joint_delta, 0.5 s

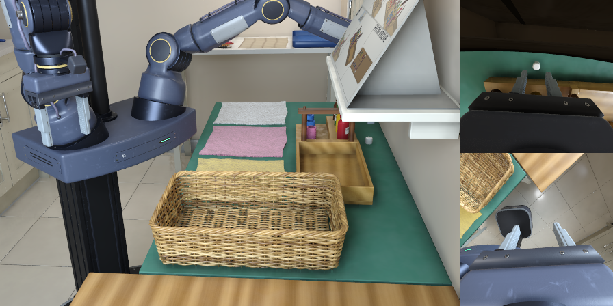R joints -56 12 -76 104 -8 66 -16, 377 -339 277, 0 0 -100, 1 -100 0, 70. L joints 21 56 -40 52 20 61 -13, 530 580 84, 6 4 -100, 57 -82 0, 37. Torso joints 565. Base. Camera 1232 -805 611, -63 67 -39, 74 67 -4

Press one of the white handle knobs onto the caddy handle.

L522536511469506499502500 B500500500
